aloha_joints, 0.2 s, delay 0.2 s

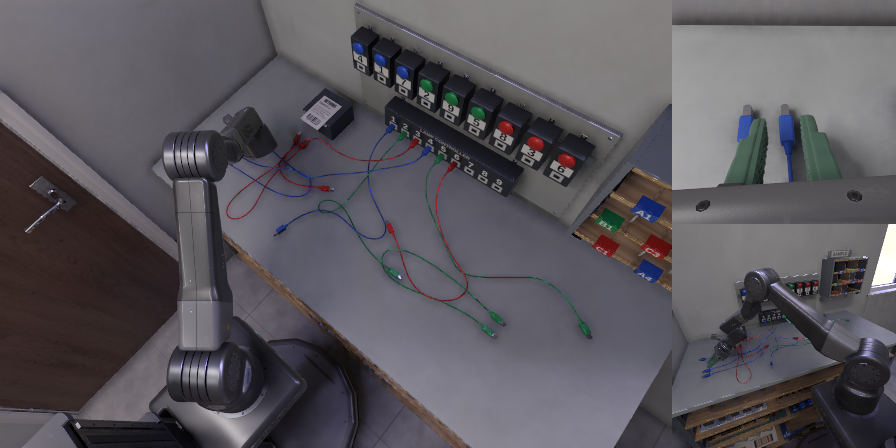R joints -40 68 55 68 49 76, 523 562 48, -14 80 -59, 99 17 0, 26. Torso joints 529. Base. Camera 229 -345 1145, 25 37 -90, 66 -74 -12
[-0.698, 1.182, 0.959, 1.195, 0.847, 1.322, 0.24, 0.529, 0.000, 0.000, 0.000]

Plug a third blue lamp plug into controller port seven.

[-0.717, 1.252, 0.894, 1.199, 0.844, 1.315, 0.24, 0.529, 0.000, 0.000, 0.000]
